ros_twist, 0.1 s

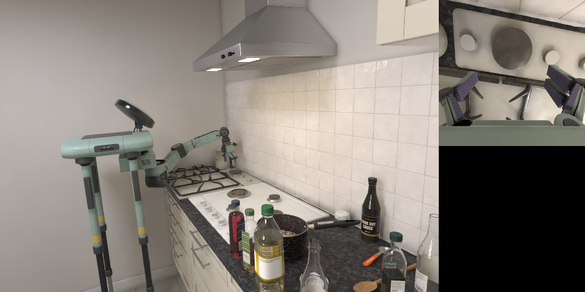R 796 230 1008, 15 4 -99, 24 -97 0, 120. Base. Camera 98 -1693 1524, 30 94 -18, 95 -32 -6

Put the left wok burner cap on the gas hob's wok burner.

twist: {linear: {x: 0.087, y: 0.017, z: -0.103}, angular: {x: 0.00, y: 0.00, z: 0.00}}
gripper: {position: 0.120}
cmd_vel: {linear: {x: 0.000, y: 0.000}, angular: {z: 0.00}}
